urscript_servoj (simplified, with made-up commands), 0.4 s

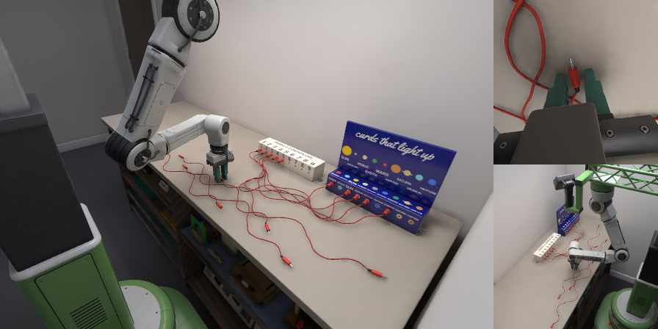R joints 7 -38 -32 123 -19 -90 -72, 460 102 14, 0 -1 -100, 100 3 0, 25. Torso joints 585. Base. Camera -31 -629 576, 57 66 -50, 76 -65 0
servoj([0.1146, -0.6552, -0.5549, 2.1509, -0.3326, -1.5744, -1.2640])
rq_move(188)
set_torso([0.585])
set_base([0.000, 0.000, 0.0000])

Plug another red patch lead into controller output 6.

servoj([0.1145, -0.6554, -0.5545, 2.1495, -0.3325, -1.5728, -1.2636])
rq_move(255)
set_base([0.000, 0.000, 0.0001])
